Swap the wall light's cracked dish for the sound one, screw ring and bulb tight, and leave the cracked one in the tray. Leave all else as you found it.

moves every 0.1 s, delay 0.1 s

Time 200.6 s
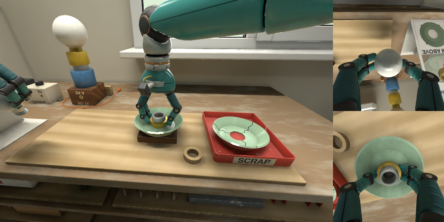C529 R494556337500600500414499551045t500469645i512530646m488531646e544489282 L414532318491592539402485512051t500535645i512467646m488468646e364456250 E509529

R500500501500557500500
R500500500501556500500e501501500
R500500500500555500500
R500500500500555500500
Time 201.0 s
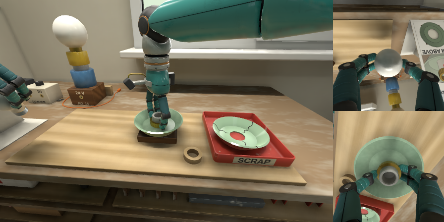C529 R494556337500600500482499598045t500469645i512530646m488531646e544490282 L414532318491592539402485512051t500535645i512467646m488468646e364456250 E509529

R500500500500555500500
R500500500500556500500
R500500500500555500500e498500500
R500500500500556500500
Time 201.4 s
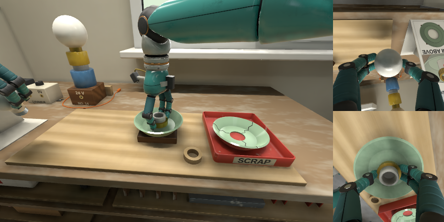C529 R494557337500600500562500579045t500469645i512530646m488531646e543491281 L414532318491592539402485512051t500535645i512467646m488468646e364456250 E509529

R500500500500555500500
R500500500500556500500 Li500515496m500514497
R500500500500555500500
R500500500500549500500e500502500
